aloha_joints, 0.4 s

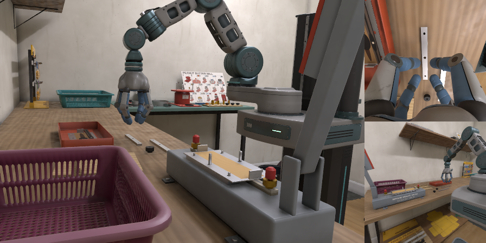R joints 84 -67 28 102 -1 50 -144, 453 -284 79, 0 1 -100, -59 81 1, 34, tips 0 -27 157, 27 0 158, 0 27 157, -27 0 158. Torso joints 532. Camera 871 664 230, -54 -83 -15, -84 54 3
[1.473, -1.162, 0.491, 1.786, -0.010, 0.871, -2.508, 0.21, 0.000, -0.027, 0.157, 0.027, 0.000, 0.158, 0.000, 0.027, 0.157, -0.027, 0.000, 0.158, 0.532]

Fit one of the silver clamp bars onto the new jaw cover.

[1.473, -1.159, 0.552, 1.806, -0.002, 0.782, -2.516, 0.21, 0.000, -0.026, 0.157, 0.026, 0.000, 0.158, 0.000, 0.027, 0.158, -0.027, 0.000, 0.158, 0.532]
